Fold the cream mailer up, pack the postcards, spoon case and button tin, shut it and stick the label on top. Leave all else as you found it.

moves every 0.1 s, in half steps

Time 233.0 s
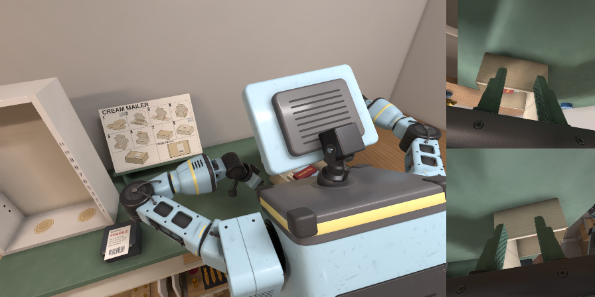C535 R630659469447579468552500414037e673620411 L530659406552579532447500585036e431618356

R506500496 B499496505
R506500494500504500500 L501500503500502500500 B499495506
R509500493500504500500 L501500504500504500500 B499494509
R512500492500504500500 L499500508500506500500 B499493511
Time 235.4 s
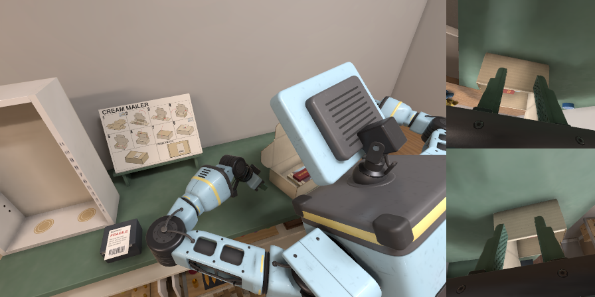C535 R631660469447579469551501414037e704623423 L531659406553579532448500586036e459621324

R519498479499510502500 L500500513500508500500 B497484522
R518500481499508502500 L500500513500508500500 B497485522
R517500483500508500500 L498500512500508500500 B497486521
R517500483500508500500 L498500511500508500500 B497487520
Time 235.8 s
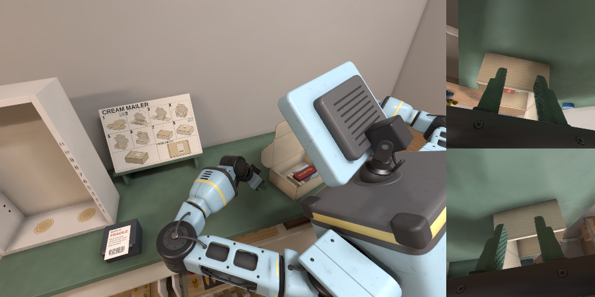C535 R632659468447579469551501414037e709624427 L531659406553578532448500585036e466622320

R515500484500506500500 L499500510500508500500 B497488518
R514500485500506500500 L499500510500506500500 B497488517
R514500486499506499500 L500500508500506500500 B498489516
R513500487499506499500 L500500508500506500500 B498490515
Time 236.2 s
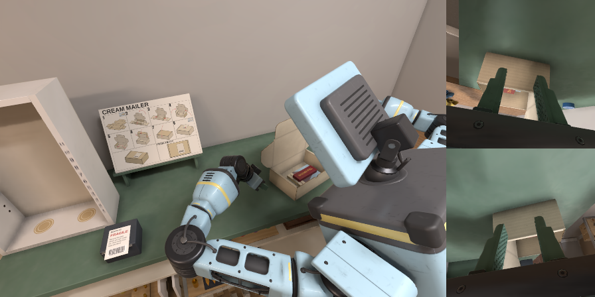C535 R632659468447579469551500414037e713624430 L531659406553578532448500585036e471623317

R510500490500506500500 L500502508500506500500 B498491513
R510498490 L498500507 B498492512
R509500492500504500500 L500498506500504500500 B499493510
R506500492500504500500 L498500504 B499494508
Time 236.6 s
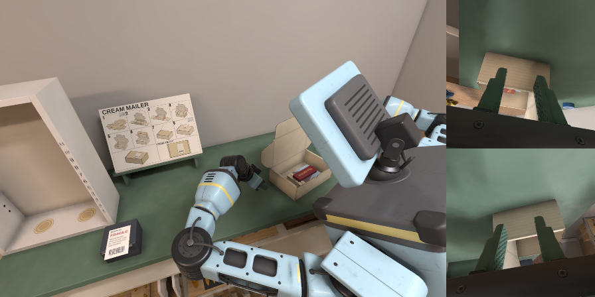C535 R632659468447579469551500414037e714624432 L531659406553578532448500586036e475623316

R504500496 L498502504500502500500 B499495506
R504500496500502500500 B499497505
L500500500500502500500
L500500500 B500499501
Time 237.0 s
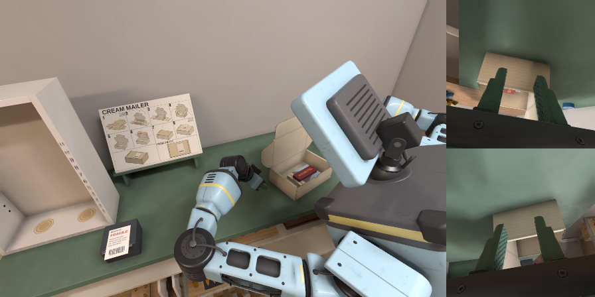C535 R632659468447579469551500414037e715624432 L531659406553578532448500586036e477624315

hold
R501500501
hold
hold
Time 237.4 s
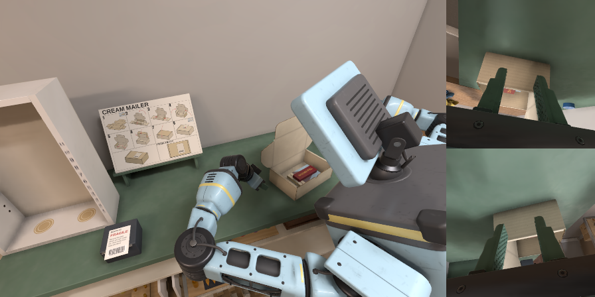C535 R632659469447579469551500414037e716624433 L531659406553578532448500586036e477624316

hold
hold
R502496523500508500540
R502492547500516497540
R501488574500526494540
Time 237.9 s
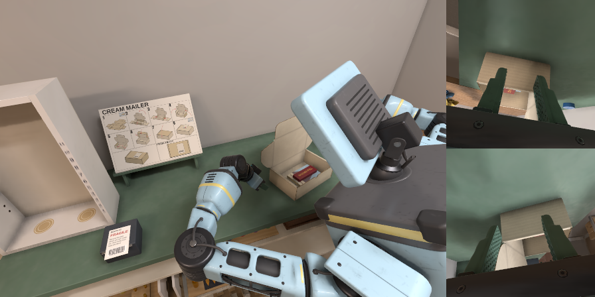C535 R632659472446579471547500412053e714624434 L531659406553578532448500586036e477624316

R499486595500534494500
R488486604500538494500
R474490601500538494500
R458496594500538494500
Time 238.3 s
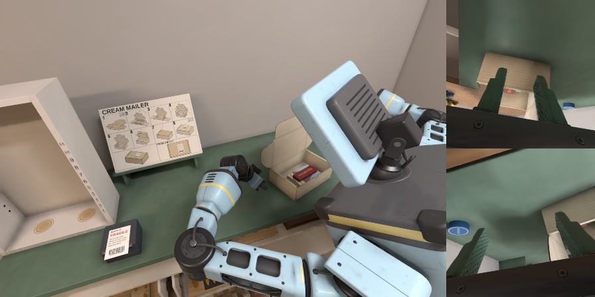C535 R630656494444582486521498402086e706623441 L531659406553579532448500586036e477624316

R444500585502536493500
R429504577502538493500e435490542
R418508568502538493500e433488539
R409512560503538495500e428488537
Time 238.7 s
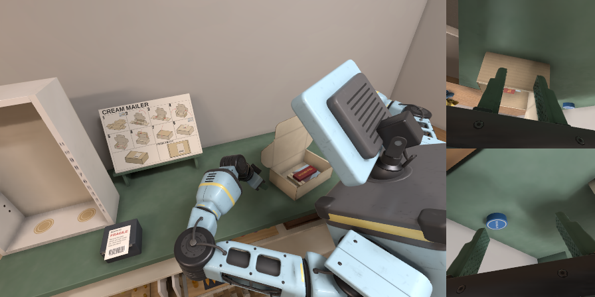C535 R619656509446584499498497400086e692621451 L531659406553579532448500586036e477623316

R403514554502538493500
R404510551500538494500
R404512551502538496500
R404516551503538495500
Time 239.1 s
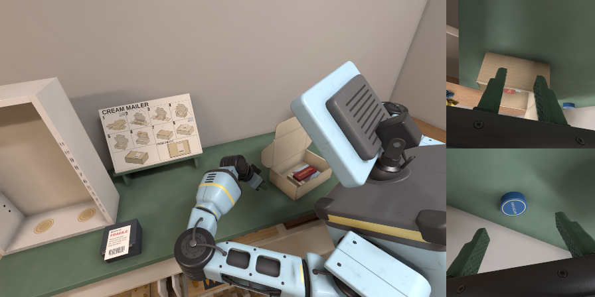C535 R596659523452586515467498406086e674620458 L531659406553578532448500586036e477624316

R408514547503536495500
R442508531502524496500
hold
hold
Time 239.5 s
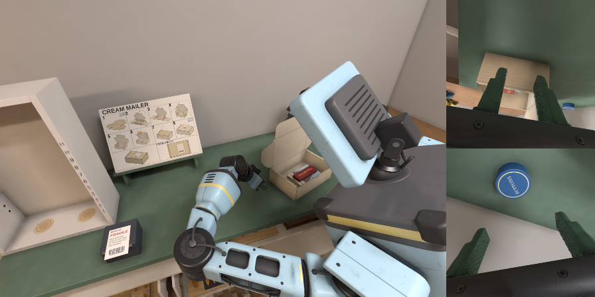C535 R584661529458588523451500413086e658619460 L531659406553578532448500586036e477624316

hold
R497518500
R497542500e503512500
R500566500e501518501
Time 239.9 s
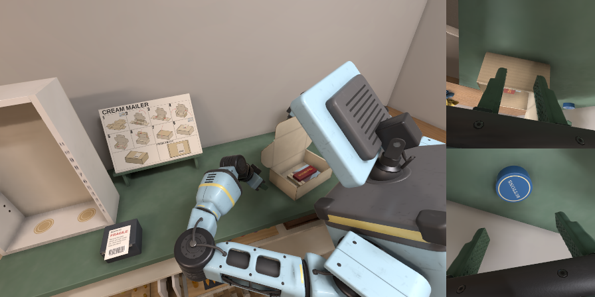C535 R584665529458588524451500413086e659621460 L531659406553578532448500586036e477624316

R501578501
R501580501
R500572500
R500544500
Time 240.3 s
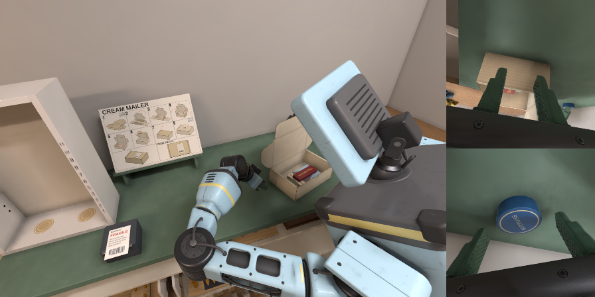C535 R584681530458588524451500413086e659627460 L531659406553578532448500586036e477624316

R500520500
R500506500
hold
hold
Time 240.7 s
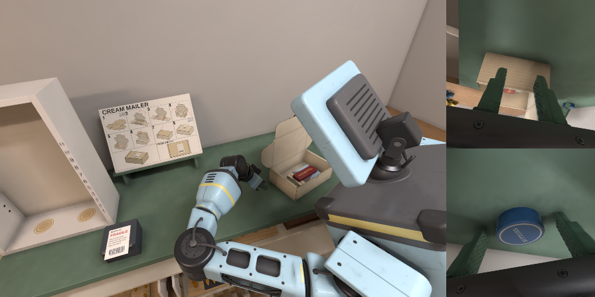C535 R584684530458588524451500413086e658629460 L531659406553578532448500586036e477624316

R500500500500500500463
hold
hold
hold
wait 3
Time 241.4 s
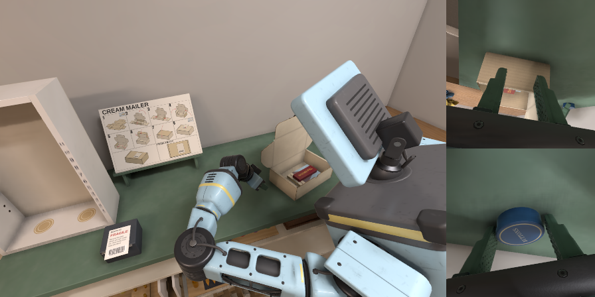C535 R584684530458588524451500413057e658629460 L531659406553578532448500586036e477624316

hold
hold
hold
hold
R500500500500500500504
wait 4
R500476500
R500450500
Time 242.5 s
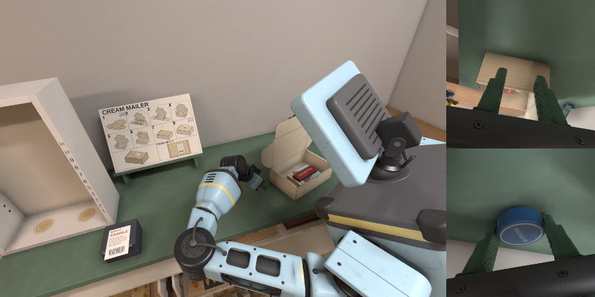C535 R584681530458587524451500413056e659628460 L531659406553578532448500586036e477624316

R500420500
R501404499e503458500
R509402495500498500500e507454499
R523416487500494500500e524462497
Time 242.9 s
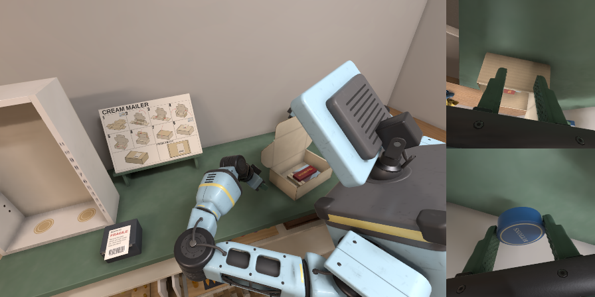C535 R585664529458588523452500413056e660620460 L531659406553578532448500586036e477624316

R544438477500492500500
R566470465499488499500
R580480458499484501500
R592496450499482501500
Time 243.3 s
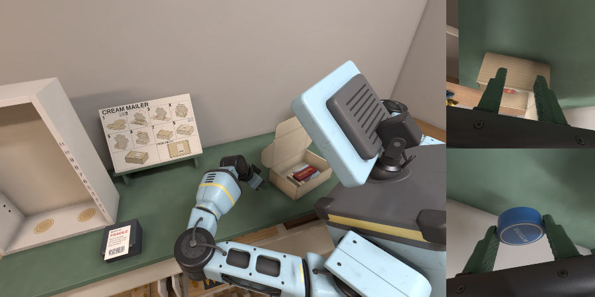C535 R600654521455587519461500408056e675618457 L531659406553578532448500586036e477624316

R595502447500480500500
R594504446500480500500
R591504440497480500500
R584502435497480500500
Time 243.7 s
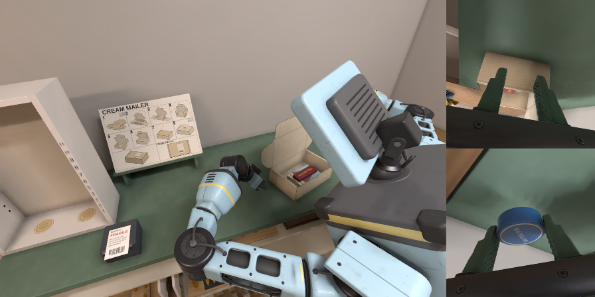C535 R617655510453587514472500404056e696621449 L531659406553578532448500586036e477624316

R576500426499480499500
R568500417500480500500
R560500409499480501500
R552500405499480501500
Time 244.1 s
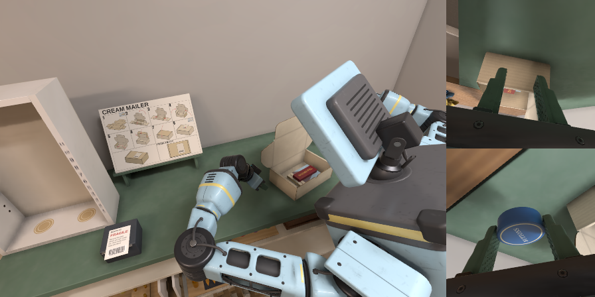C535 R633655490452587506488501401056e712623437 L531659406553578532448500586036e477624316

R541500402497480500500e557514441
R528500402499480499500e543518449 Le500506500
R504500411500480500500
R476500419499480501500
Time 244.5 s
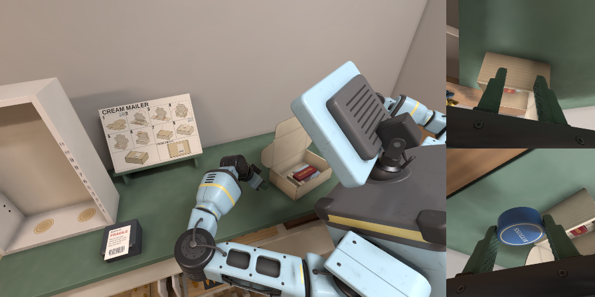C535 R637655470451587500502501400056e721626425 L531659406553578532448500586036e477624316

R447504429497480500500
R424504439499480499500
R411504443500480500500
R408502445499480501500
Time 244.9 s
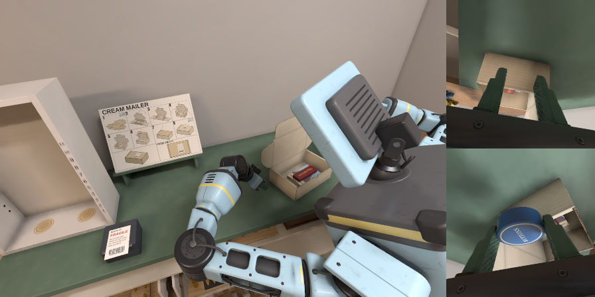C535 R620656457453588492517500401056e717624431 L531659406553578532448500586036e477624316

R405502445499480501500
R405504445501482501500
R405504445501482501500e426480558 Le500502500
R405502445500482500500e416476556
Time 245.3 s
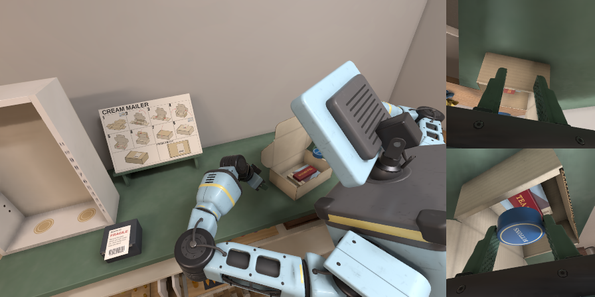C535 R600657446454588486530500405056e702621444 L531659406553579532448500586036e477625316

R405502445500482500500e409480554 Le500494500
R405504445499480501500e401484548
R407502447499480501500
R407504447500482500500
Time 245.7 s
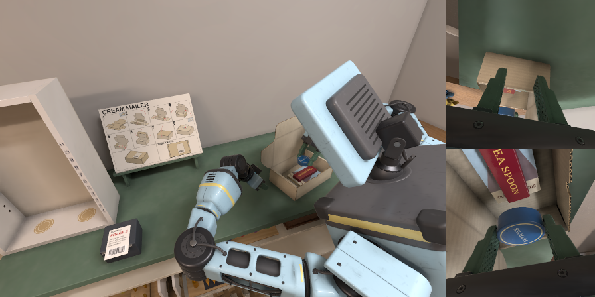C535 R579658434457588478544499410056e681617455 L531659406553578532448500586036e477624316

R405504445501482501500
R412502450500482503500e396490518
R445500469e437490508
hold
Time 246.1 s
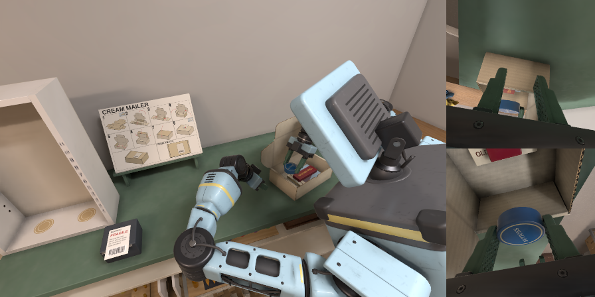C535 R564658426459588474552500415056e661615459 L531659406553578532448500586036e477624316

hold
R504500502500500500500
R500504500
R500516500
